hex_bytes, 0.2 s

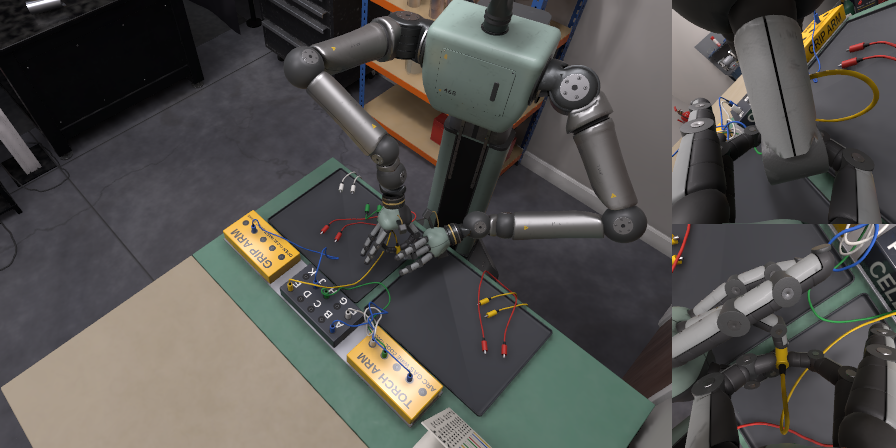R 155 1187 770, 11 90 -43, -97 0 -25, 8, tips 0 -16 128, 23 95 136, 0 10 130, -23 94 136. L 154 1194 763, -93 27 -24, -2 63 77, 7, tips 0 14 128, 23 -86 142, 0 -10 132, -23 -78 145. Base. Camera 1271, -1 81 59, 100 1 0

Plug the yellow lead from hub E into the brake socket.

7F97FB7FD800800800FFF8008008008007D58178008008008007CB819800800800800800800FFF80081E8108008008008007D2823800800800800800800
